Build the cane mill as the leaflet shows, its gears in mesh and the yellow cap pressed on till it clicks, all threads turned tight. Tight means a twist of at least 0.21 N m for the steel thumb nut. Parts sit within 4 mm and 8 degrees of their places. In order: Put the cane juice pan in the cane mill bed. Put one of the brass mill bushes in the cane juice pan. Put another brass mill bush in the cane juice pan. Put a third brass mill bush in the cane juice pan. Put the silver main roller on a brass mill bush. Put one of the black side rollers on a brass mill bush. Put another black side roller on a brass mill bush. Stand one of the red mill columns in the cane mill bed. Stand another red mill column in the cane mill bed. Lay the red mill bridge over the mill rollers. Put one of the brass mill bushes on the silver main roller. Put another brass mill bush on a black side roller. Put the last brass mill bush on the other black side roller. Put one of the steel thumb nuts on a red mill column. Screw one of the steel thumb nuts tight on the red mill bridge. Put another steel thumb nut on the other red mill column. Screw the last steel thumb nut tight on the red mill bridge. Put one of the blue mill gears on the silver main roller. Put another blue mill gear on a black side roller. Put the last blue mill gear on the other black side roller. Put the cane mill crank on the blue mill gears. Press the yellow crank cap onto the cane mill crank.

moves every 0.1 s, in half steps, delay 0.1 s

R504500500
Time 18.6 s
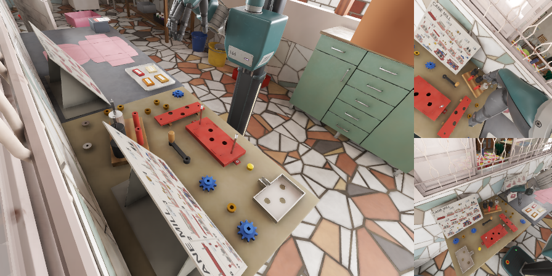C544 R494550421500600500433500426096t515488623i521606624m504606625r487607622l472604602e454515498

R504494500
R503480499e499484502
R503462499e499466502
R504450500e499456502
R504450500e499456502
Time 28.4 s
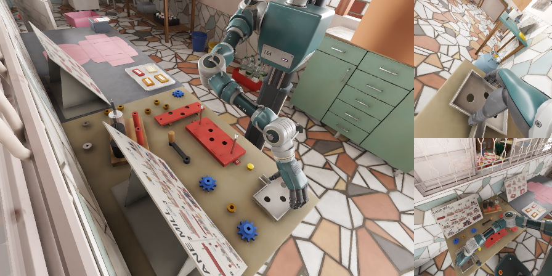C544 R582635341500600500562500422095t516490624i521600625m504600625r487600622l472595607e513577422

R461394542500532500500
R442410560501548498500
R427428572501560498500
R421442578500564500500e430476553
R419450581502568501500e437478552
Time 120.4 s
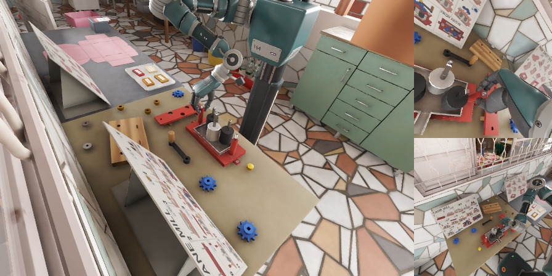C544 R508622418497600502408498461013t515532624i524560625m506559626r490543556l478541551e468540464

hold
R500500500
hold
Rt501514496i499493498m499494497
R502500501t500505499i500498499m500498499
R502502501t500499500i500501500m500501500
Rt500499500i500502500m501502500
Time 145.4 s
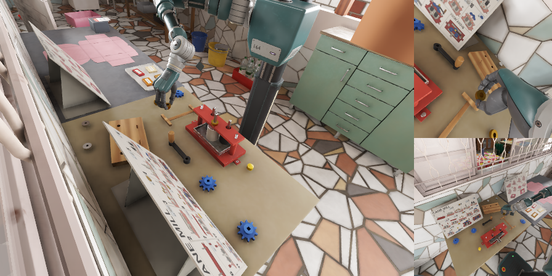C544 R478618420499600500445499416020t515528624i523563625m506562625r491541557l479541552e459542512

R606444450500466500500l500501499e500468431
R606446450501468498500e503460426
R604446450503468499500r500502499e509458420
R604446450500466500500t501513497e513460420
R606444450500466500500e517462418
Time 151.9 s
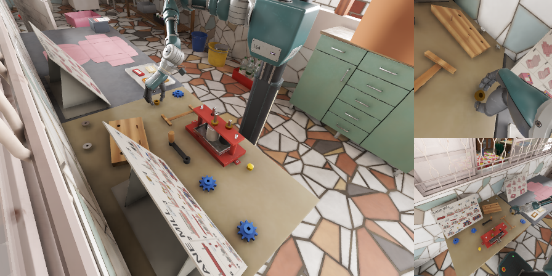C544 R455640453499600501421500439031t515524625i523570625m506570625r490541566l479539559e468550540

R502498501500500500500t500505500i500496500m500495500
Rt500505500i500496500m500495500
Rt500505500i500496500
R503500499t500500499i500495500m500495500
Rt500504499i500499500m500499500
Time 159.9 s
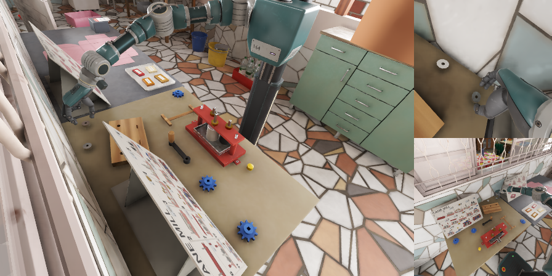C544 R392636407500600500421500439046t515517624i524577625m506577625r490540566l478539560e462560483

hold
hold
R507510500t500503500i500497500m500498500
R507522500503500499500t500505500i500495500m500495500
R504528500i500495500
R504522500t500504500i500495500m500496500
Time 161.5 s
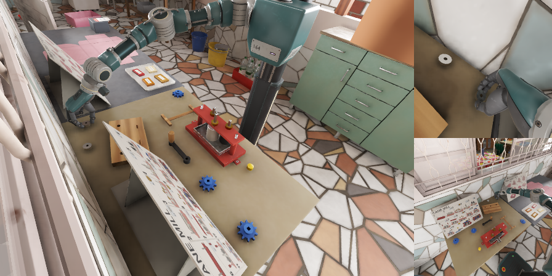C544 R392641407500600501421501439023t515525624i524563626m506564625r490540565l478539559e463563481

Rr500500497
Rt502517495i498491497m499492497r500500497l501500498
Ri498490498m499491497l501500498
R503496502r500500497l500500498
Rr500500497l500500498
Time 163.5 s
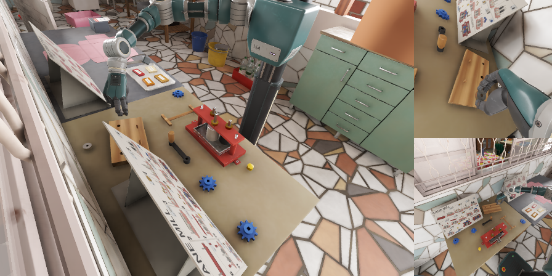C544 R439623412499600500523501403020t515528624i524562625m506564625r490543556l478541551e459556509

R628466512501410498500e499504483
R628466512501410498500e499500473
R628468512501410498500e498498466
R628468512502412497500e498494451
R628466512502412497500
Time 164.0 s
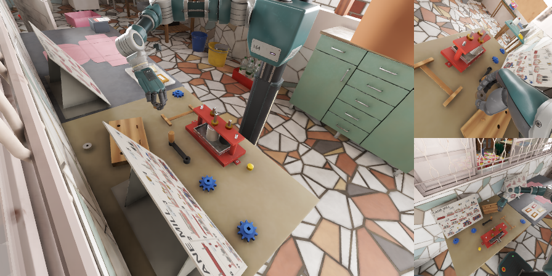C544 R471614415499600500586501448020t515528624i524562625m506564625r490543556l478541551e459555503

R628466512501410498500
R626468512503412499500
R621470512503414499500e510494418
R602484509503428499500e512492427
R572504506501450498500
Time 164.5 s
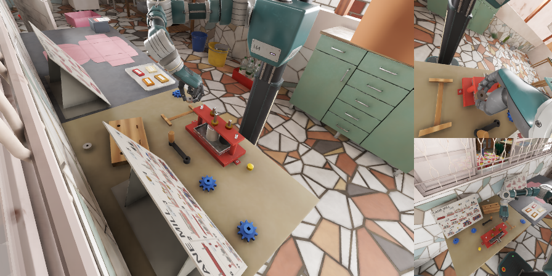C544 R501606418499600500597501523020t515528624i524562625m506564625r490543556l478541551e461554485

R540514504501474498500
R515510503501490498500
R504502500
hold
hold
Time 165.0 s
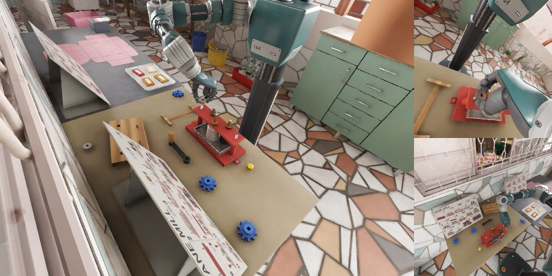C544 R508608418500600500592500539020t515528624i524562625m506564625r490543556l478541551e462555481

hold
hold
R503502499
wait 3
R500502500t503519494m499491496
R500506500
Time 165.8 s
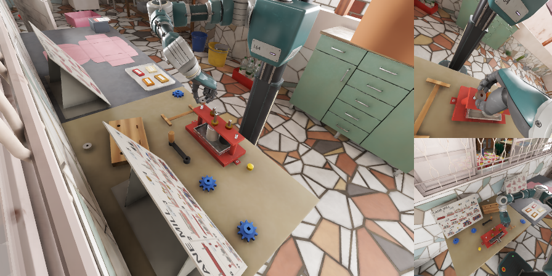C544 R508609418500600500592500539020t515528624i524562625m506564625r490543556l478541551e462555481

R502510501
R503512499
R503512499
R503512499
hold
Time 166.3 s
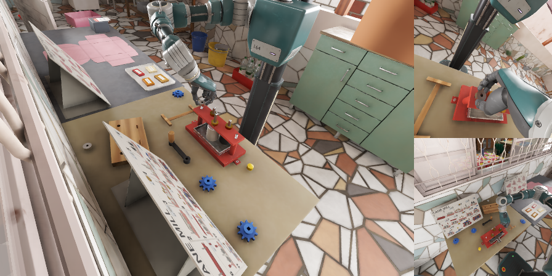C544 R508612418500600501592500539020t516528624i524562625m506564625r490543556l478541551e462557481

hold
hold
R503502499
R503506499
R502510501
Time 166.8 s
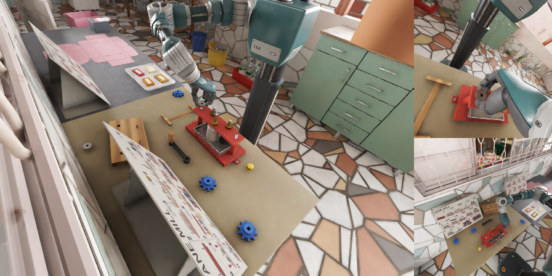C544 R508613418500600500592500539020t516528624i524562625m506564625r490543556l478541551e462558481

R502510501500504500500
R502506501500522500500
R503502499500548500500
R502502501500578500500e486496570
R502502501500602500500
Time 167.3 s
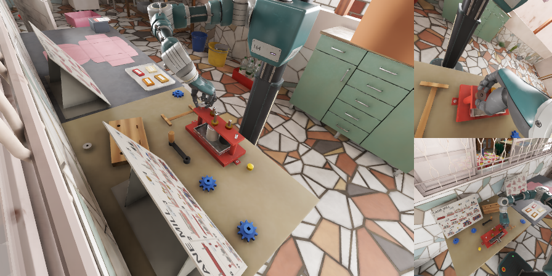C544 R508614418500600501600500508020t516528624i524562625m506564625r490543556l478541551e460558489

R502502501499614502500
R502502501498614499500e495484597
R503502499498602499500
R503502499498590499500t502518495
R502502501500584500500
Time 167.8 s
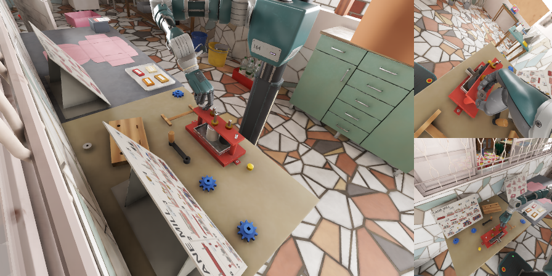C544 R508614418500600500567500425020t515528624i524562625m506564625r490543556l478541551e459554508

R502502501500582500500e504508527
R502502501500582500500
R502502501500586500500
R502502501500590500500
R503502499499596502500
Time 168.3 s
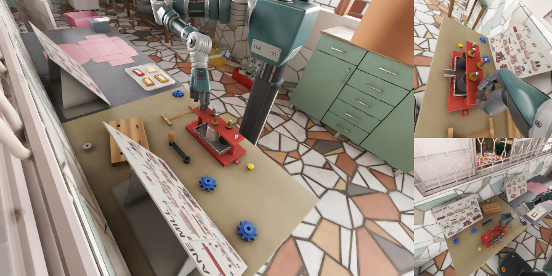C544 R508614418501600500498500400020t515528624i525562625m506565625r490543556l478541551e460559509

R503502499499604502500
R503502499500612500500e513546392
R502502501502616501500
R502502501502612501500e528522373
R502500501502594501500e526490390
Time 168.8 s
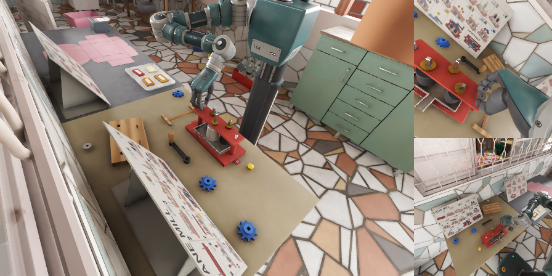C544 R508614418501600499417500445020t515528624i524562625m506564625r490543556l478541551e464570483

R502500501502568504500e515454414
R503500502502538504500e505460451
R503500502502516501500
hold
hold
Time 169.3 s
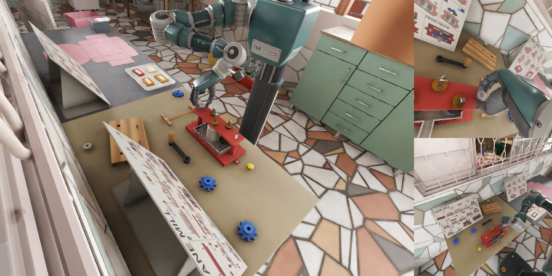C544 R508614418500600499403500475020t515528624i524562625m506564625r490543556l478541551e466563472

R502502501502504501500t501514497i498492498m500493498e502490494
R502502501502508501500t500505499i499497499m500498499e502484489
Rt500499500i500501500m500501500
Ri500502500m500502500
R503500502500494500500t500499500i500502500m500502500e498490503
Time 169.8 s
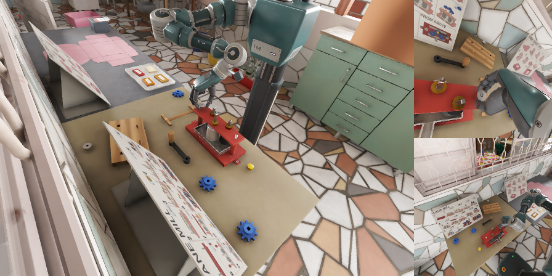C544 R508614418499600500402499479024t515526624i524564626m506566625r490543556l478541551e466561470

R503500502500484500500t500498500i500502500m500502500e490476512
R503498499500464500500t500495500i500507500m500505500r500499501l500499501
R503498499500444500500t500494500i500508500r500500503l501498503
R502498501500420500500t500497500i499506500m500504500r500499504l501498505e471464581
R501498503500398500500i499502500r500498507
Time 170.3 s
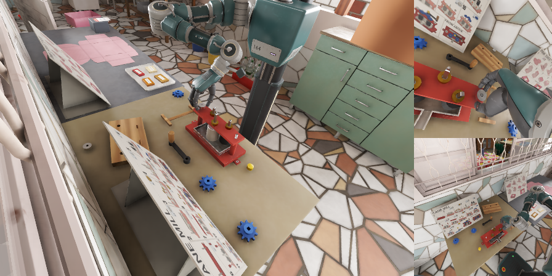C544 R508615418500600500418500443036t515521624i524572626m506571625r490542559l479539554e462554480

R502496501500388500500e473458630
R502496501500388500500r500499504l500500502
R504498500498394499500r500500502
R503498499498402499500r500500502l500500502
R503498499498414499500e502458544
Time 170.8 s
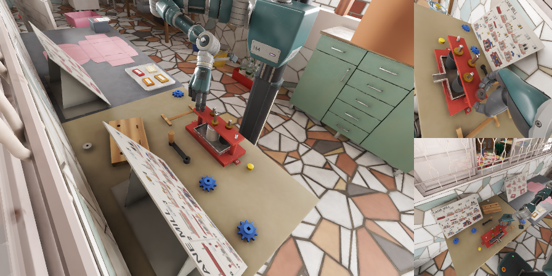C544 R508615418499600501499501400037t515521624i524573626m506572625r490540565l478539558e459546506

R502496497498426499500l500500502
R502498497498432499500
R502498497499436497500
R501498498500436500500e498504492
R501498498499434502500e495534492
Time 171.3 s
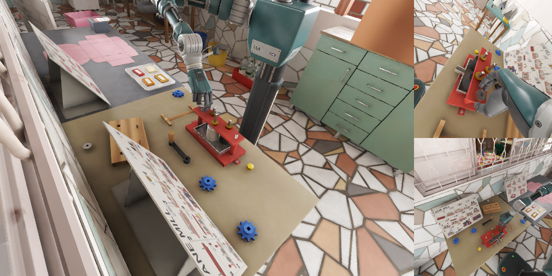C544 R508614418499600501557501418037t515521624i524572626m506572625r490540566l478539560e459539506

R504500500500432500500e495560485
R504500500500422500500
R504500500500404500500
R504500498500390500500
R506500499500386500500
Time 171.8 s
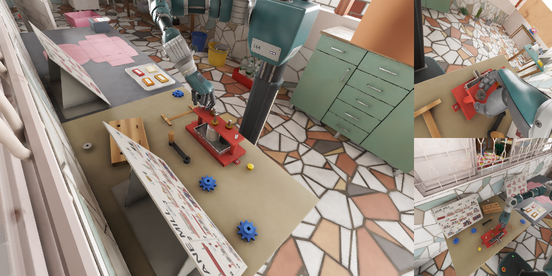C544 R508614418500600500598500481037t515521624i524572626m506572625r490540566l478539560e459550494

R504500500502386501500e518506399
R503498502502386501500
R502498501501386503500e530486398
R502498501501386503500e533480409
R502500501500386504500
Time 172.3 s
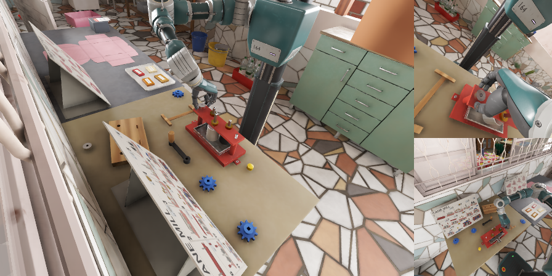C544 R508614418501600499568500574037t515521624i524572626m506572625r490540566l478539560e465549470

R502500501501386503500
R500500500501386503500
R500500500500386504500
R500500500500402504500
R500498500500426504500
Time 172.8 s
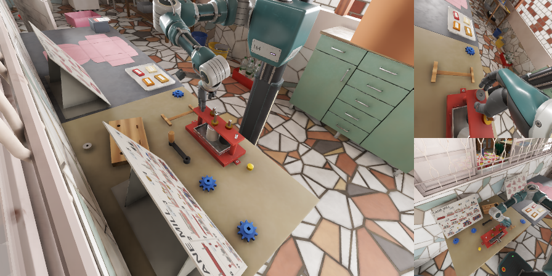C544 R508614418501600500477500597037t515521624i524572626m506572625r490540566l478539560e472548457

R500498500500456504500
hold
hold
R503500499500498500500t500501500i500499500
R503500499500484500500t500505500i500494500m500496500
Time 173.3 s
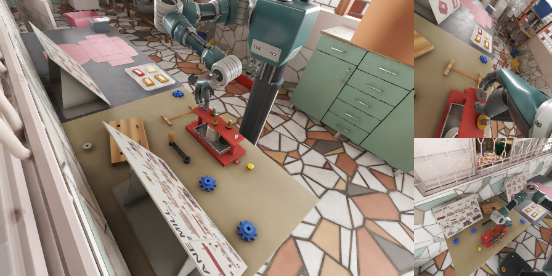C544 R508614418500600500458500591036t515521624i523572626m506572625r490540566l478539560e472547456

R503500499500472500500t500505500e509466489
R503500499501478503500t500505500i500494500m500496500
R503498499t500504500i500494500m500496500
R502498501500498500500t500504500i500494500m500496500
R502500501500504500500t500499500i500499500m500496501
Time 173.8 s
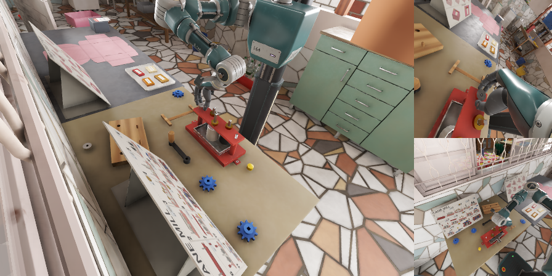C544 R508614418499600500446499584024t515526625i524565626m506566625r490540566l478539560e474543454

R503500499500524500500i500500499m500496500e501492498
R503500499500548500500t500500499m500495500
R503500499498580499500t501509498i499493498m500498498e490506515
R503500499498604499500t501516496i499490498m500494497r500500497l501500497
R501498498500614500500t501517496i499490498m500493497
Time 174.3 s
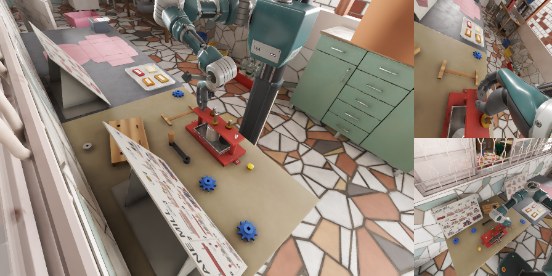C544 R508614418499600500496500600022t514527624i524563625m506565625r490540565l478539559e472544457

R503498499500616500500t502514497i499492498r500500497e469516551
R503498499498616499500t503515496i498491497m500491496r500500497l501501498
R503500499498616499500t503513497i498492498m499492497l501501498e462508578
R503500499498616499500t503514496i498491497m499491496r500500497l501501498
R503498499498618499500t503517495i498490497m499491496r500500497l500500498e467502595
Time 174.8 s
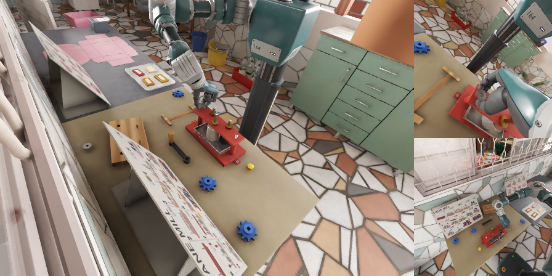C544 R508615418499600501584500554021t515528624i524563626m506565625r490540561l479540555e463547474

R501500498498618499500t503518495i498488497m500490496l500500498
R501500498497616501500r500501497l500500498
R501500498497616501500i498488496l500501498e487482601
R501500498497614501500t502518495
R501500498497598501500
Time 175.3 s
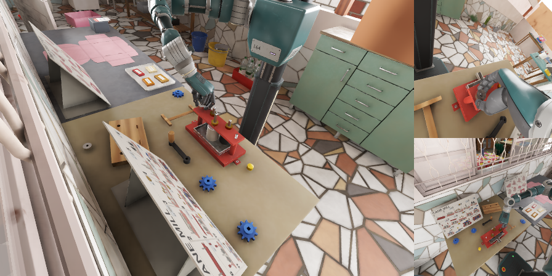C544 R508615418499600501589501455021t515528624i524563626m506564625r490541557l479541552e459544499

R500500500497578501500r499501499l500501499e502470544
R500500500500568500500
R500500500500564500500e503466521
R502500501499562502500m499491497r500502499
R502500501499560502500
